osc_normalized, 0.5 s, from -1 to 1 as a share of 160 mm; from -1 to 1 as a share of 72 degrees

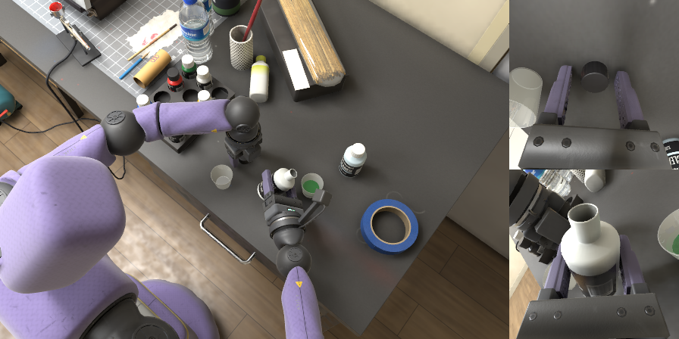R 463 -101 71, 66 73 -18, 55 -63 -55, 43. L 478 2 17, 0 1 -100, 97 -24 0, 42. Camera 160 -294 920, 31 26 -91, 65 -76 0

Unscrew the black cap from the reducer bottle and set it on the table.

[0.037, -0.032, -0.046, 0.107, 0.092, 0.034, -0.09, 0.000, 0.000, 0.000, 0.000, 0.000, 0.000, -0.24]
